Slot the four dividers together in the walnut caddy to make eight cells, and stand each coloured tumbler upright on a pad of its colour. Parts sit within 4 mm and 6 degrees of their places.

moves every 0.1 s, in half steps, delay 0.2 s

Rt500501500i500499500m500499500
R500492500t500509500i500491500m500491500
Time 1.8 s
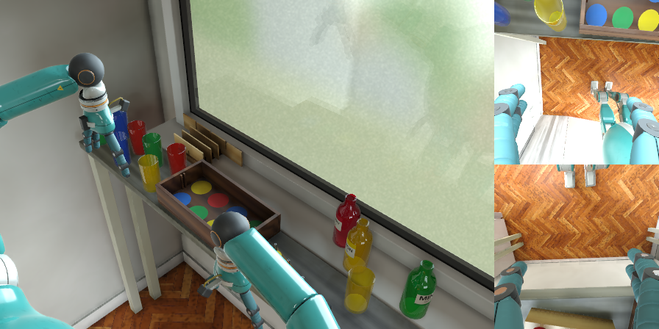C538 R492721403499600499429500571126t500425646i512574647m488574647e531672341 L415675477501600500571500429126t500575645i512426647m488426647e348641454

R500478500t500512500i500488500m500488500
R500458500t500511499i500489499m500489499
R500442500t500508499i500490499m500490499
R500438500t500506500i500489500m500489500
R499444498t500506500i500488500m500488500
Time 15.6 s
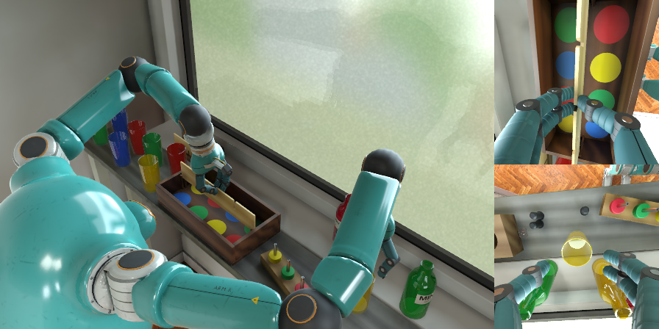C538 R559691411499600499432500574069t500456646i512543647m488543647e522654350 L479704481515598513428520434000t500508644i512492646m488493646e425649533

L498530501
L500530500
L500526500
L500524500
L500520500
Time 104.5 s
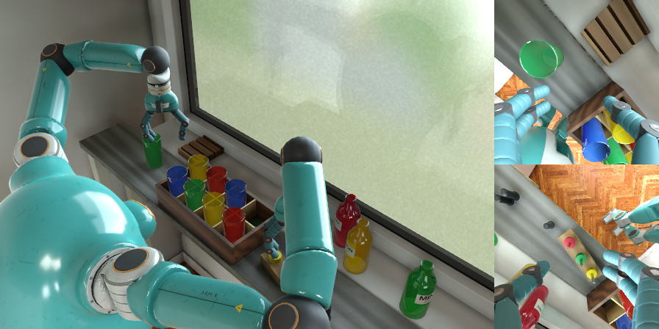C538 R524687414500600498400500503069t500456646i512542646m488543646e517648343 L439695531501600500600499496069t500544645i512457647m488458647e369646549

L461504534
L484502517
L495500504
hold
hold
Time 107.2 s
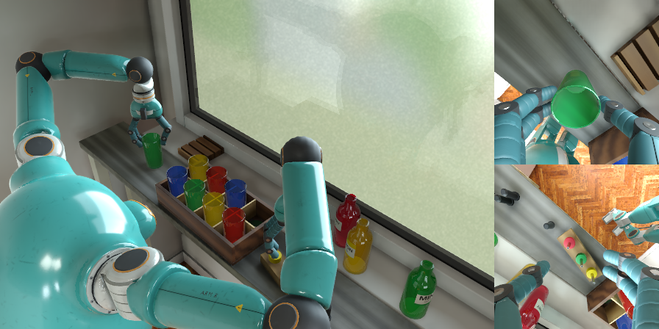C538 R524687414500600498400500503069t500456646i512542646m488543646e517648343 L427708541501600500600499496049t500533646i512468646m488467647e352651547

L505424496
L509408491e521474497
L524418480e536472501
L541440465
L562456444
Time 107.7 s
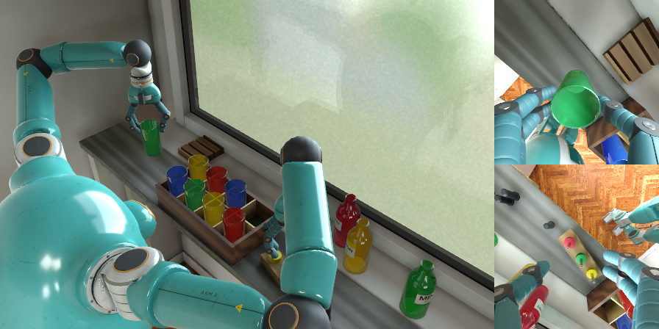C538 R524687414500600498400500503069t500456646i512542646m488543646e517648343 L428693540501600500600499496049t500533645i512468646m488467647e354647547

L579460429
L588464420e611468496
L591466416e613468486
L591476416e611472478
L593486416e611476469
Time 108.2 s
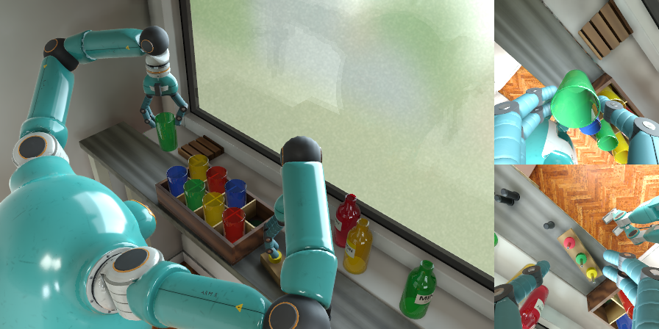C538 R524687414500600497400500503069t500456646i512542646m488543646e517648343 L445680524500600500600500496049t500533645i512468646m488467647e376641548

L593496416e612484462
L593498416e606486453
L593500416e602488444
L593498416e598490435
L593500416e596496427
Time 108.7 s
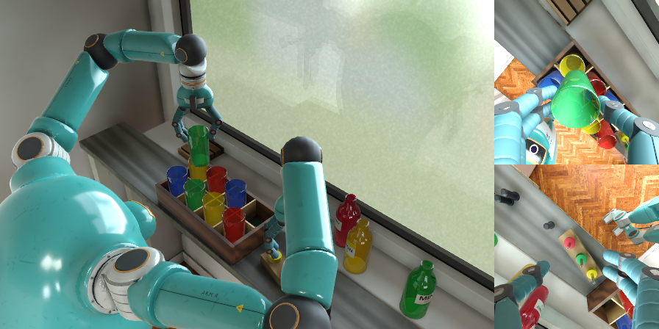C538 R524687414500600497400500503069t500456646i512542646m488543646e517649344 L470676501500600500600500496049t500533645i512468646m488467647e407635538

L593500416e589496417
L589502417e582500412
L581504423e573506412
L562508444e551508431
L541508465
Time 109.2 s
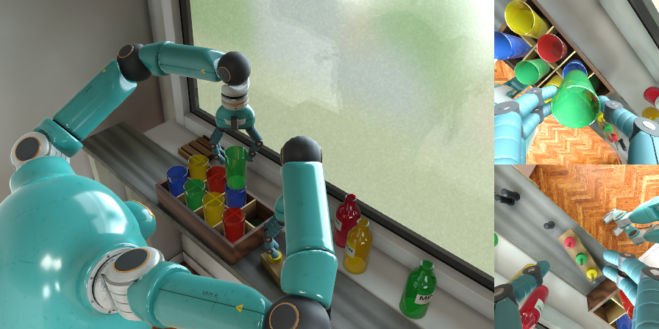C538 R524687414500600498400500503069t500456646i512542646m488543646e517648343 L495676477500600500600500497049t500533645i512468646m488467647e433633516

L519504484499500498500
hold
hold
hold
L500524500498500501500
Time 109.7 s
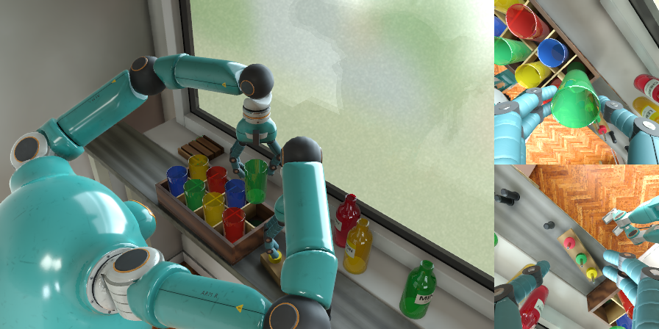C538 R524687414500600498400500503069t500456646i512542646m488543646e517648343 L505678468500600500600500497049t500533645i512468646m488467647e441635505

L500550500
L501582502
L500598500
L500594500
L500574500
